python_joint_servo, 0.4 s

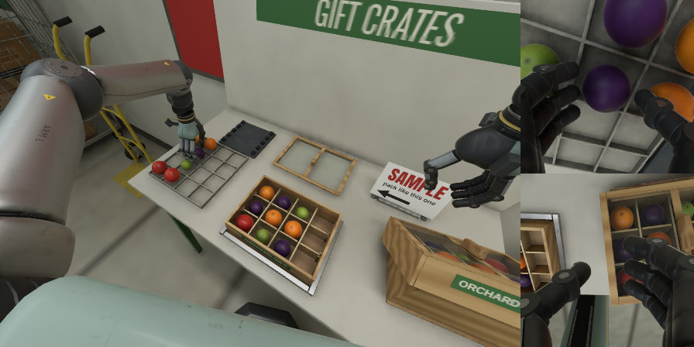R joints 150 51 -133 119 -81 34 -108, 438 -311 276, -1 0 -100, -26 -97 0, 30, tips 0 -24 144, 23 23 146, 0 23 146, -23 23 146. L joints 101 33 -127 56 -68 24 -72, 658 384 52, 0 0 -100, 99 -13 0, 50, tips 0 35 145, 23 -33 147, 0 -33 147, -23 -33 146. Torso joints 736. Base. Camera 131 15 609, 63 13 -77, 20 -98 0
right.servo_j([2.623, 0.887, -2.328, 2.077, -1.412, 0.593, -1.888])
right.gripper.move(0.030)
right.move_thumb(0.000, -0.024, 0.144)
right.move_index(0.023, 0.023, 0.146)
right.move_middle(0.000, 0.023, 0.146)
right.move_ring(-0.023, 0.023, 0.146)
left.servo_j([1.758, 0.569, -2.216, 0.980, -1.189, 0.425, -1.254])
left.gripper.move(0.050)
left.move_thumb(0.000, 0.035, 0.145)
left.move_index(0.023, -0.033, 0.147)
left.move_middle(0.000, -0.033, 0.147)
left.move_ring(-0.023, -0.033, 0.146)
torso.move(0.736)
base.move(0.000, 0.000, 0.000)

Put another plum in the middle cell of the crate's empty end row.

right.move_thumb(0.000, -0.025, 0.144)
left.servo_j([1.739, 0.571, -2.211, 0.982, -1.170, 0.412, -1.248])
left.gripper.move(0.030)
left.move_thumb(0.000, 0.024, 0.143)
left.move_index(0.023, -0.027, 0.146)
left.move_middle(0.000, -0.026, 0.146)
left.move_ring(-0.023, -0.027, 0.146)
